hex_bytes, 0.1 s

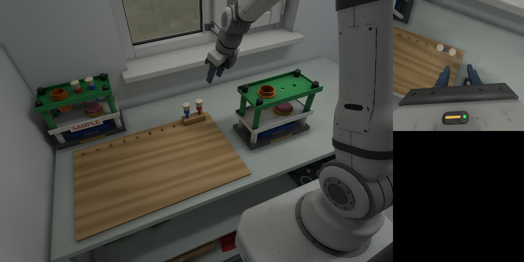R 43 445 749, -26 93 25, 69 0 72, 42. Base. Camera 674, -3 69 72, 100 5 0

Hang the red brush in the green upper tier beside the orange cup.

8377C090782F8557AB9F0800800800
